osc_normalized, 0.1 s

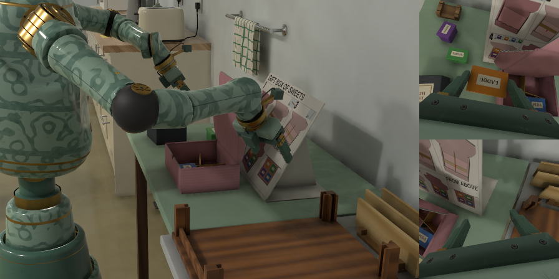R 569 -285 943, 50 33 -80, 55 -84 0, 88. L 478 189 973, 59 -8 -80, -10 -99 2, 83. Base. Camera 63 -1588 1412, 25 92 -30, 97 -25 1

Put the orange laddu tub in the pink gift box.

[0.000, 0.000, 0.000, 0.000, 0.000, 0.000, -0.61, -0.001, -0.125, -0.041, -0.001, -0.002, 0.034, -0.33, 0.000, 0.000, 0.000]
